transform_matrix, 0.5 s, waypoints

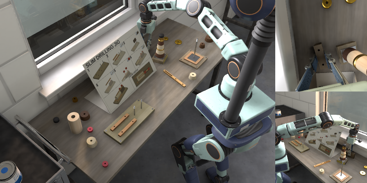R 701 58 48, 0 0 -100, -82 -57 0, 28. Base. Camera -482 812 1135, 59 -35 -73, -51 -86 0
matrix: 0.573 -0.820 0.000 0.701 -0.820 -0.573 -0.005 0.058 0.004 0.003 -1.000 0.048; gripper: 0.028
base: 0.000 0.000 0.000

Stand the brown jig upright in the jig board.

matrix: 0.581 -0.814 0.000 0.701 -0.814 -0.581 -0.004 0.058 0.003 0.002 -1.000 0.048; gripper: 0.017
